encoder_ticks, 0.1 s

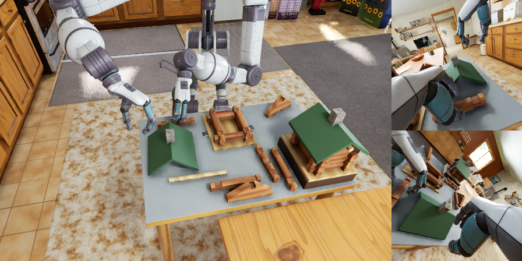R joints 94 59 -76 96 98 -46 -56, 785 -261 174, 35 -1 -94, 21 98 6, 45, tips 22 25 153, 30 90 155, 6 91 155. L joints 39 5 -50 117 -21 -91 66, 588 -146 55, 21 -22 -95, -96 -25 -15, 36, tips 21 -30 153, 29 -86 154, 5 -86 154. Torso joints 470. Base. Camera 1473 -38 823, -72 -2 -69, -2 100 0
3119,2720,1179,3139,3167,1524,1409,45,22,25,153,30,90,155,6,91,155,2496,2100,1475,3377,1811,1018,2798,36,21,-30,153,29,-86,154,5,-86,154,470,0,0,2048

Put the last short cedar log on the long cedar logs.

3119,2720,1179,3139,3167,1524,1410,45,22,25,154,30,91,155,6,91,155,2487,2104,1474,3365,1807,1035,2805,37,21,-29,153,29,-86,154,5,-86,154,470,0,0,2048
